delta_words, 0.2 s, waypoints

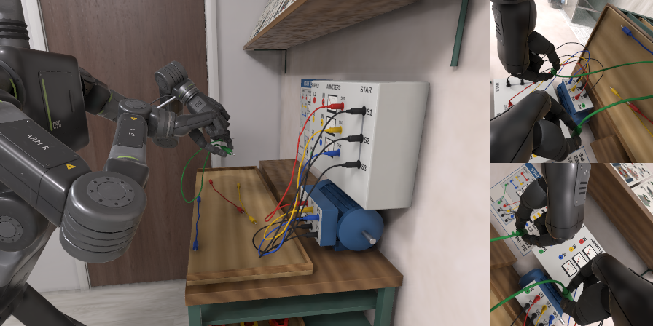R -48 170 724, 67 74 3, 66 -62 42, 2, tips 15 34 124, 16 57 125, 7 45 63, -10 42 56, -22 42 51. L -62 168 856, 57 72 40, -41 -17 89, 1, tips 13 -35 124, 16 -58 126, 7 -44 66, -10 -42 59, -21 -40 53. Base. Camera 418, 0 28 96, 100 1 0

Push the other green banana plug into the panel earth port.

R right 12 up 12 near 41 tipnear 9 cw 4 tipright 3 close 2t502511497i501491497m500500500r500499501l501499500 L right 15 down 47 near 30 tipnear 6 cw 2 tipleft 4 close 1t501491498i501508498m500500500r500500500l501500500 B500500500
